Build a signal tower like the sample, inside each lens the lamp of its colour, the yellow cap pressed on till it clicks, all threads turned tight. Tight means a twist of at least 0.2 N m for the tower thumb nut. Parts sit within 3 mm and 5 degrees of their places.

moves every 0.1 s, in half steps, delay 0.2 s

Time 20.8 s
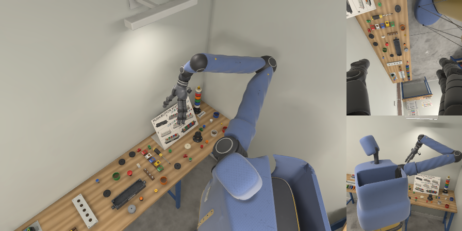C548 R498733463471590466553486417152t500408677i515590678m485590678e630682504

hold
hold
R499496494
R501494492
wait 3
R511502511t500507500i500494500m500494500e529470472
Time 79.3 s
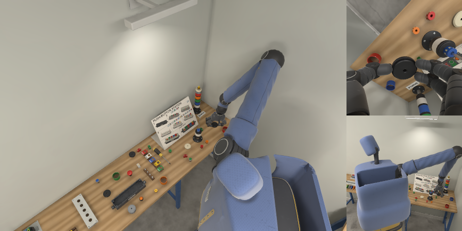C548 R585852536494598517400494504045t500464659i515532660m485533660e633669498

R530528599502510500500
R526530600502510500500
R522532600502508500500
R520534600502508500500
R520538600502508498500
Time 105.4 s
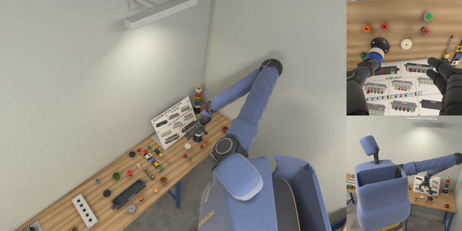C548 R537846507475595518420490441109t500430677i515561678m485563678e638685501

R410510436t500509500i500488496m500488500e425568549
R408510439t500509500i500489493m500488495
R408510441t500509500i500494494m500493497
R408510441t500509500i500498496m500495493
R410510440t500511496
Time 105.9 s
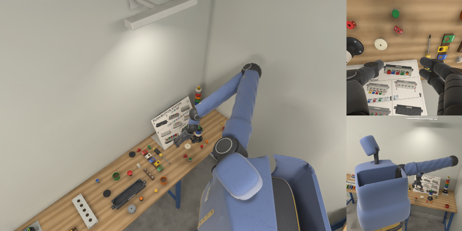C548 R513849491475595518420490441078t500443677i515542673m485545676e617702515

R410512440t500503499i500499499m500499499
R410512442498500498500t500510500i500493499m500493498
R410510440498500496500t500504496i500499500m500499500
R410510440498500496500t500509498i500496499m500495498
R410512440498500496500t500512497i500494498m500494498
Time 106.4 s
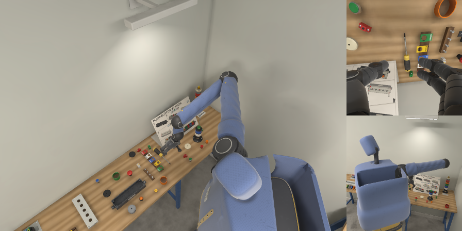C548 R488853476476596517420490441061t500455675i515539670m485539671e588723524

R410512442497500494500t500499497i500503501m500503500e376558495
R408510443497500494500i500505501
R408510443497500494500
R412512442497500494500
R408510443497500494500
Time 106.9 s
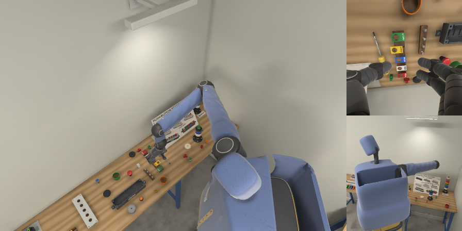C548 R463857461480597514419492441058t500459670i515540671m485540671e554741523

R408510443497500494500
R410510442497500494500
R408510443495500495500e401522462
R408510443496498497500e396494460
R410510442496498497500e388466457
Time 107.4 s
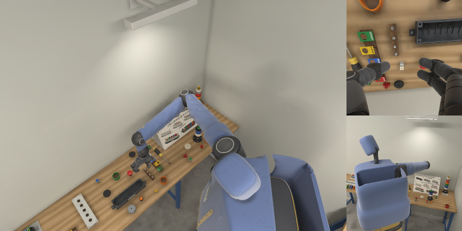C548 R438861446486599510419495441061t500457670i515541670m485541671e523754514

R410510442497500494500e386452455
R409510445495500495500e389452447
R411510444495500495500e402474443
R411512444496500497500e416502440
R413516444496500497500e422516435
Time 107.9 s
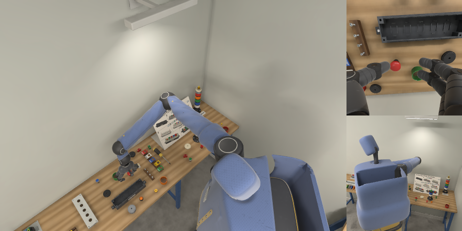C548 R415865432491599507419497441061t500457670i515541670m485541671e491746501

R411518444496500497500
R413522446495498495500
R415528448497498494500
R422536451498500496500
R434542458498500498500
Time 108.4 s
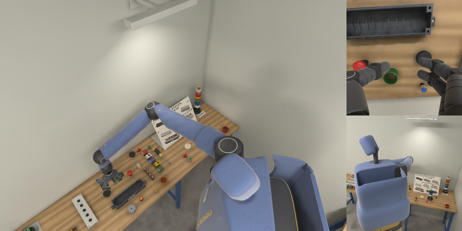C548 R388871416498600502419499441061t500457670i515541670m485541671e469748482

R460540473498500500500
R482534486
R498516496
R502502498
hold
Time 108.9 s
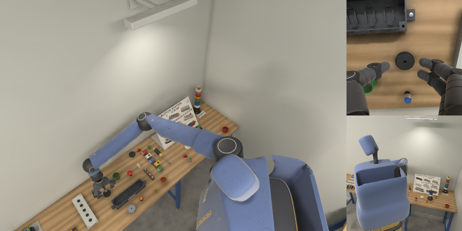C548 R375882409501600500419500441061t500457670i515541670m485541671e457755467

R502498498500500500500
hold
R502500498
R502508498
R502518498
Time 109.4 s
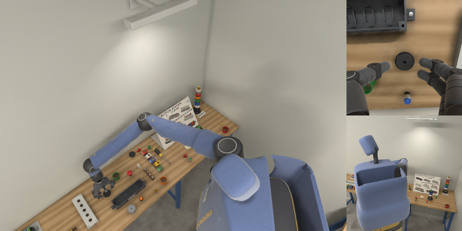C548 R375882409500600500419500441061t500457670i515541670m485541671e457756466

R500528498e494516485
R500534500e494516485
R500528500
R502518500t500502497i500496494m500496494
R502510498t500509491i500489490m500489490
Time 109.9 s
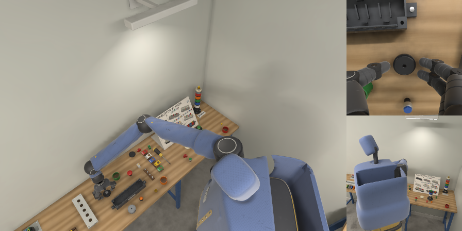C548 R375890409500600500419500441061t500457670i515541670m485541671e456759464

R502510498t500508495i500499500m500499500
R502508498t500503499i500500502m500500502
R502508498t500496502i500498496m500503500
Rt500495504i500499497m500499497
Rt500499503i500499498m500498497
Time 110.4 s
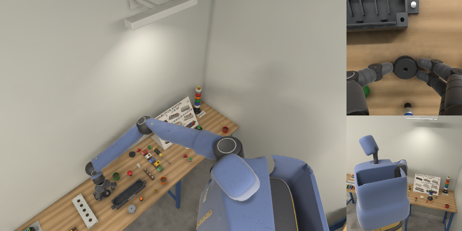C548 R375893409500600500419500441050t500464664i515537667m485537667e456761463

Rt500501503i500501502m500498499
Rt500503499i500497497m500496496
Rt500502498
hold
Rt500502498i500499498
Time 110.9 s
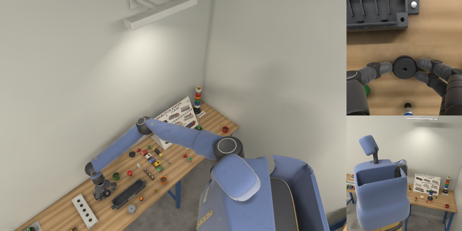C548 R375893409501600500419501441049t500463665i515534663m485534662e456761462

Rt500503499m500499499
Rt500504498i500498499m500498499
R504496498t500504497i500497499m500497499
R504490498t500504496
R502476498500498500500
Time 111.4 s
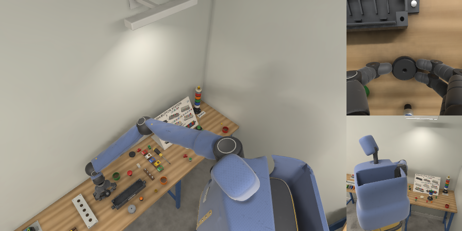C548 R375894409500600500419500441047t500463662i515533660m485533660e456762463

R502458502500496500500i500497499m500496499
R508434515500488500500
R514418533500478500500
R522418552500470500500e522444550
R530430569500466500500e531444557
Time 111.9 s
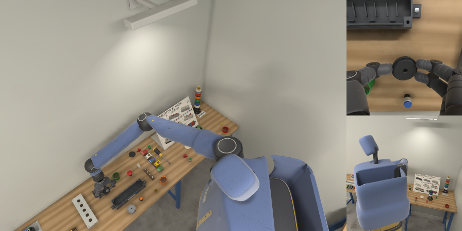C548 R376883412500600500423500436046t500465660i515532660m485533661e458757467

R536452582500464498500
R537476588500464498500
R535506586502468498500
R527530573502472500500
R516538546500480500500
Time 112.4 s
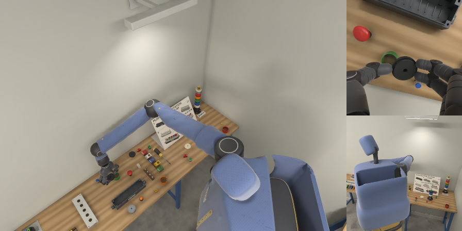C548 R383871430500600500445500416046t500465660i515532660m485533661e468744483

R509530521500488500500
R503516506
hold
hold
R504496498
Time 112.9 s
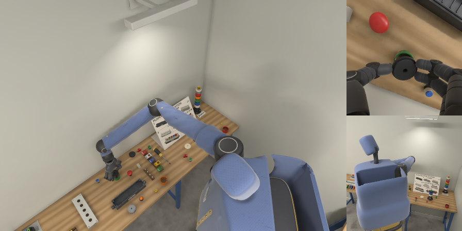C548 R387879442500600500460500408046t500464660i515532660m485533661e473746488

hold
hold
R503498496e493498495
R505496495
hold
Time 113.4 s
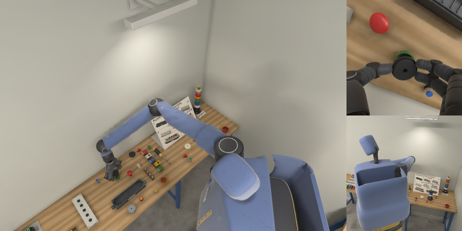C548 R387879442500600500460500409046t500464660i515532660m485533661e474746488

hold
hold
R498508498t500503500i500496498m500495498
R498520498i500495498
R498528498
R500528498t500504499m500495498
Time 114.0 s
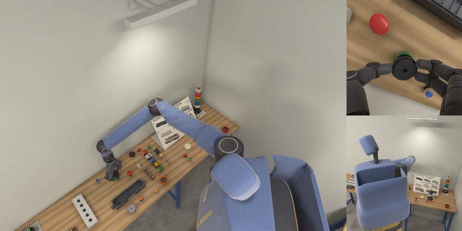C548 R387880442500600500460500409046t500464660i515532660m485533661e473746487

R502522498
R502512498t500504499i500497499m500496498
Rt500501500i500499500m500499500
R502494498t500499501i500501500m500501500
R502492500t500498503i500502500m500502500
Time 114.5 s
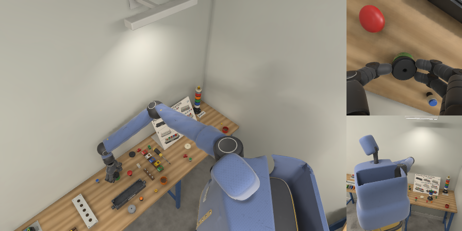C548 R387886442500600500460500409046t500464660i515532660m485532660e472750485

R502494500500500502500t500497504i500504502m500504502
R502500498502500514500t500495507i500505505m500505505
R504504498503500526500t500497506i500504507m500504507
R506506499504502532500t500498504i500504507m500504507
R504506500502502534500t500497503i500504506m500504506e557514541
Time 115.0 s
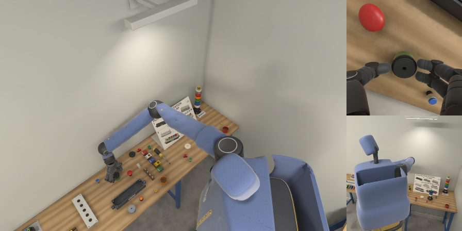C548 R387886442496600500460499409054t500460665i515535662m485536662e475750488

R502506498502502534500t500499501
R502506498502502532500t500499500m500501502
R502502498503502522500t500502498
R502498500
Rt500500499
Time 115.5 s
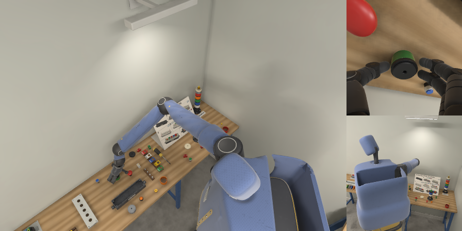C548 R387889442471596503460491409063t500457670i515541670m485542671e489753498

Rt500501498i500496494m500496494
Rt500504493i500495493m500495493
Ri500495493m500496493
Ri500496494m500496493
Rt500501497i500496496m500496496
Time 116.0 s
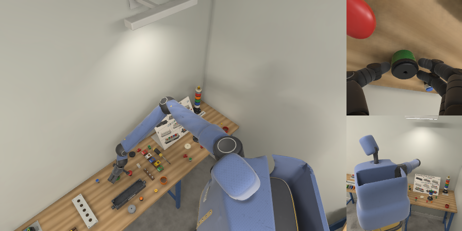C548 R386889442464593504460489409058t500458668i515539668m485539668e491754499

Rt500501499i500496498m500496498
Rt500497505i500501501m500496499
Rt500497506m500495499
Rt500502500i500498499m500499499
Rt500506497i500496498m500499499
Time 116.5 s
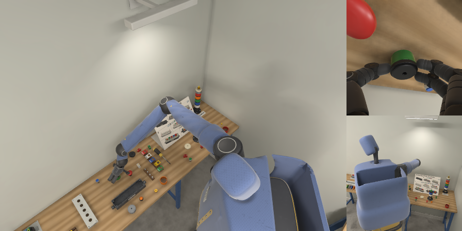C548 R386889442464593504460489409049t500461661i515533661m485533661e491754499

Rt500508496i500494497m500498499
Rm500496499
Rt500506497i500494499m500495499
Ri500494499
hold
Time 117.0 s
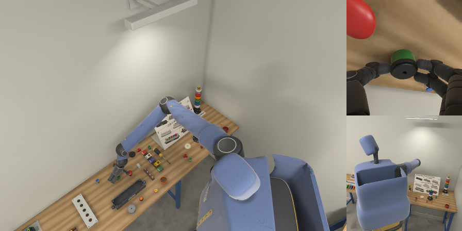C548 R386889442464593504460489409047t500462663i515533660m485531660e491754499

Rt500505498i500494498
hold
R504494498
R508480501
R515460504
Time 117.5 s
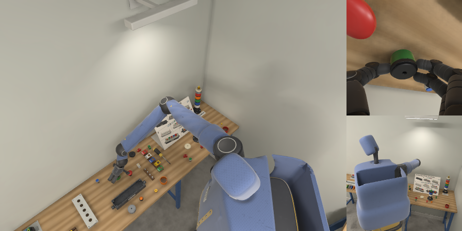C548 R386889442464593504460489409047t500462662i515532660m485530660e491754499

R534442514e532466528
R551430526500498500500e551454542
R567426534500496500500
R575430537500496498500
R579434541
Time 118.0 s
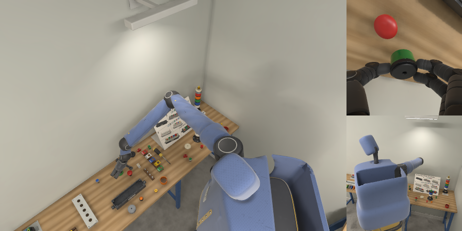C548 R393878446464593504460489409047t500462662i515532660m485530660e499747506

R582438542500496498500
R582438542m500496498
R582440542500498500500e599462536
R584442542500498500500
R584442544500496498500
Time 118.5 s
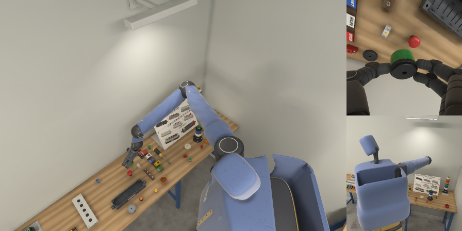C548 R417859458464593503463488408047t500462662i515532660m485530659e523737518

R584444544500496498500
R584444544
R586444544500496500500
R588444544
R586444544500496498500
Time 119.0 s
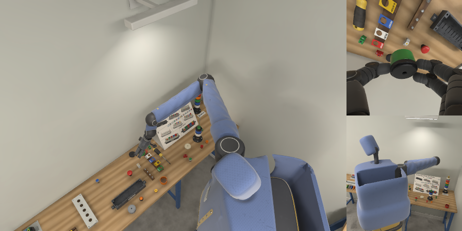C548 R437846469464593502465488407046t500462662i515532660m485529659e553728525

R584446544
R584446544500496498500
R584446544i500494497m500496498
R586446544502496500500
R586446542502496500500e621494469
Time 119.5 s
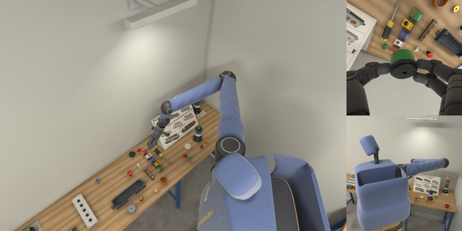C548 R462830483464593500469488406046t500462662i515532660m485529659e586723524

R586446544500496498500e619500465
R584446544500496498500e612500460
R584444544500496500500e608496457
R584448544500496500500e605498455
R586448544500494498500e596502448
